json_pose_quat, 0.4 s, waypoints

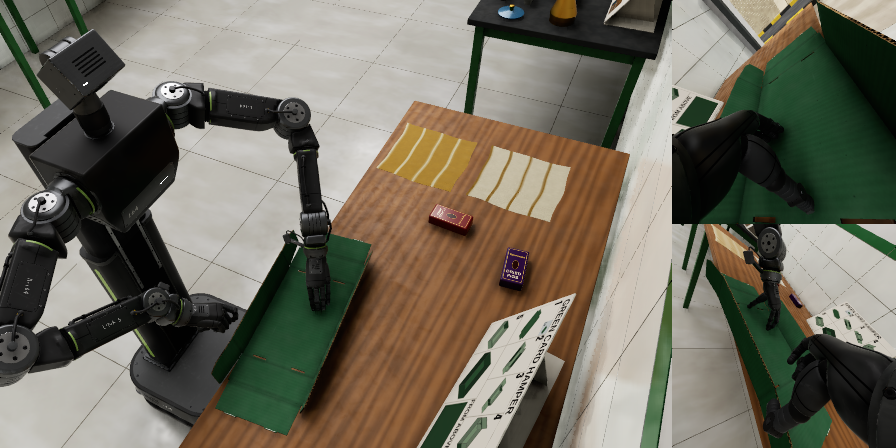R 379 -145 912, 12 10 -99, 76 63 16, 34, tips 13 7 93, 13 72 94, 6 36 62, -8 34 56, -18 33 51. L 505 89 815, 0 0 -100, -47 88 0, 81, tips 12 11 103, 18 -89 104, 3 -89 105, -11 -90 102, -24 -88 86. Base. Camera 1017 -613 2075, -34 56 -75, 89 45 -7
{"right": {"position": [0.379, -0.145, 0.912], "rotation": [0.032, 0.425, 0.902, 0.071], "gripper": 0.034, "thumb": [0.013, 0.007, 0.093], "index": [0.013, 0.072, 0.094], "middle": [0.006, 0.036, 0.062], "ring": [-0.008, 0.034, 0.056], "little": [-0.018, 0.033, 0.051]}, "left": {"position": [0.505, 0.089, 0.815], "rotation": [0.000, -0.240, 0.971, 0.001], "gripper": 0.081, "thumb": [0.012, 0.011, 0.103], "index": [0.018, -0.089, 0.104], "middle": [0.003, -0.089, 0.105], "ring": [-0.011, -0.090, 0.102], "little": [-0.024, -0.088, 0.086]}, "base": [0.000, 0.000, 0.000]}

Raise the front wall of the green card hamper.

{"right": {"position": [0.378, -0.185, 0.917], "rotation": [0.019, 0.442, 0.896, 0.040], "index": [0.013, 0.071, 0.094], "little": [-0.018, 0.033, 0.050]}, "left": {"position": [0.505, 0.090, 0.810], "rotation": [-0.004, -0.242, 0.970, 0.010], "middle": [0.001, -0.093, 0.105]}}
